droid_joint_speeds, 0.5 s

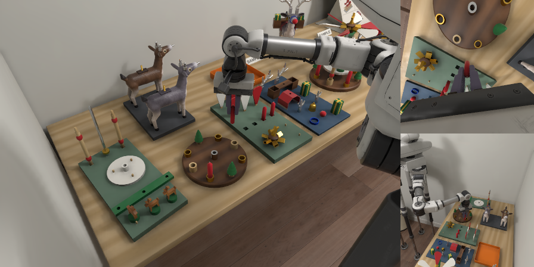R joints 49 81 -89 112 -98 95 -87, 696 58 115, 0 -1 -100, 51 86 0, 12. Torso joints 672. Base. Camera 43 370 679, 71 -22 -67, -33 -94 -4

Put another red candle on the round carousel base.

[-0.51, 0.01, 0.00, -0.03, 0.01, 0.00, 0.48, 1.00, -0.001, 0.000, 0.000, 0.000]
